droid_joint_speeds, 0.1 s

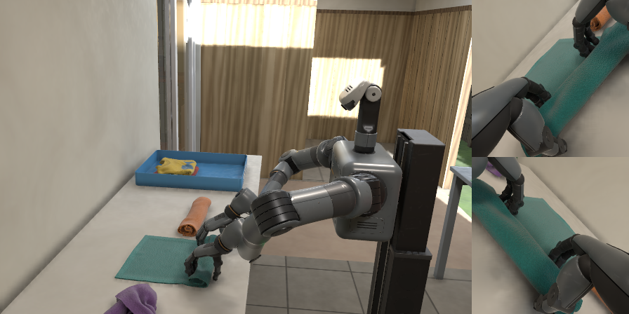R joints 42 57 -73 119 14 -60 74, 536 -85 820, 10 0 -99, 96 25 10, 62, tips 16 6 124, 27 84 125, 6 85 125, -16 83 121. L joints 83 60 -118 119 12 -46 106, 534 86 820, 9 0 -100, -96 28 -9, 62, tips 16 -7 124, 27 -86 125, 6 -85 125, -16 -83 121. Torso joints 628. Base. Camera 321 1264 1605, 10 -95 -30, -99 -11 3

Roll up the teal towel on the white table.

[-0.08, 0.02, -0.01, 0.06, -0.20, -0.02, 0.07, 0.46, 0.000, 0.000, 0.000, 0.009, -0.012, 0.001, 0.000, -0.015, 0.000, 0.001, -0.016, 0.000, -0.09, 0.04, 0.02, 0.06, -0.23, -0.10, 0.10, 0.45, -0.003, 0.015, 0.000, 0.000, 0.000, 0.000, 0.000, 0.016, 0.000, 0.001, 0.015, 0.000, 0.000, 0.000, 0.000, 0.00]
